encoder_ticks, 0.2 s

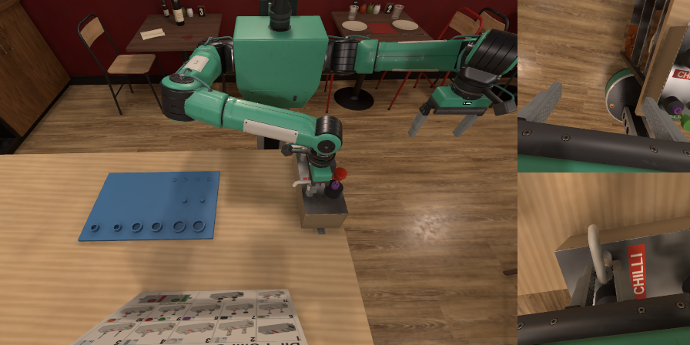R joints 104 5 -99 85 -76 83 -14, 558 94 147, 0 0 -100, -100 -3 0, 24. L joints 118 67 -91 104 -72 111 -139, 502 401 316, 0 0 -100, 0 -100 0, 110. Torso joints 604. Base. Camera 987 -64 758, -62 -1 -79, -1 100 -1
3229,2102,917,3017,1184,2995,1894,24,3394,2806,1015,3235,1226,3314,467,110,604,0,0,2048

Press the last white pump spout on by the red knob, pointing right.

3231,2100,919,3013,1188,3000,1893,0,3394,2807,1015,3237,1227,3314,467,110,604,0,0,2048
